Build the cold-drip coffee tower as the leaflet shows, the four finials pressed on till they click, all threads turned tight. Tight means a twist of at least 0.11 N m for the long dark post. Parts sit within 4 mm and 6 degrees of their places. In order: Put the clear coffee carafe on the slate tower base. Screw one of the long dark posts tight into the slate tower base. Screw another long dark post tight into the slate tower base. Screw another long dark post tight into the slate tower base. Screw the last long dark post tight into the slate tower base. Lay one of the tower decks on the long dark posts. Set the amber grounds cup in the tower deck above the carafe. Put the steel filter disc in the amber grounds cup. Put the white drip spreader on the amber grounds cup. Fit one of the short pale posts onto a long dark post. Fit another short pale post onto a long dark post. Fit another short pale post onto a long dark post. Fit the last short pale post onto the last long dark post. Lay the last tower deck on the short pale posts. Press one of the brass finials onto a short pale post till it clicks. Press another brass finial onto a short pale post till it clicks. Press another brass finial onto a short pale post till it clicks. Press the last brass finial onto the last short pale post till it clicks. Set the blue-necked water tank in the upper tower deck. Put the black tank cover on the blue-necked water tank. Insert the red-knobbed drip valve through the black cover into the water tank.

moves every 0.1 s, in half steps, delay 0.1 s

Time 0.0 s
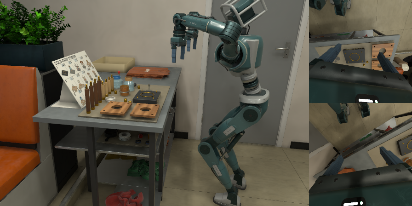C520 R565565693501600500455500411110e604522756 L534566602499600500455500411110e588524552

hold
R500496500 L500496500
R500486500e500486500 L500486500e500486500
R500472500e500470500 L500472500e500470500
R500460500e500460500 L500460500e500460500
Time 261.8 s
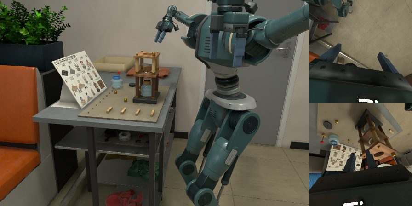C520 R505548667459585466563499422031e592537668 L551533426499600499532500405110e626492429

B480462504
B480461504
B481462503
B481463503
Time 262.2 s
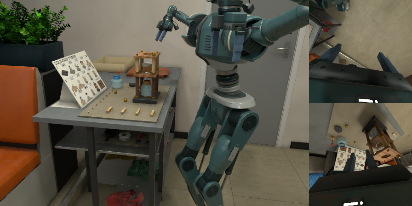C520 R506548685460585466564499423031e593537688 L556533445499600499533500406110e630492449

B482465504
B482466504
B483467503
B484468503
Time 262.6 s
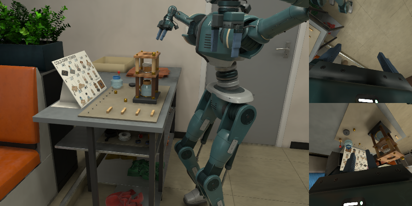C520 R508548702460585465565499424031e594537705 L560533463499600499534500406110e634492467

B485470503
B485472503
B486474502
B488476502
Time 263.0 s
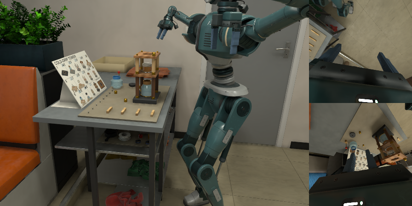C520 R508548716461585465565499424031e595537720 L563533477499600499535500406110e637492483

B489478502
B490481502
B492484502
B493487501
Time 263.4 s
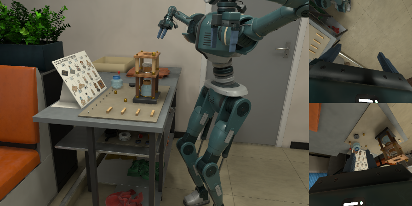C520 R509548727461585465566499425031e596537732 L565533488499600499535500406110e639492494

B494489501
B496491501
B497494501
hold
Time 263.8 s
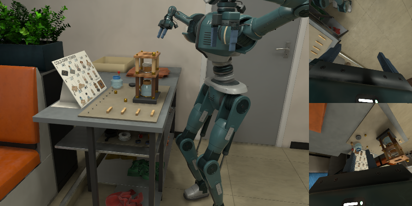C520 R509548732461585464566499425031e596537737 L566533494499600499536500407110e640492500

hold
hold
hold
hold
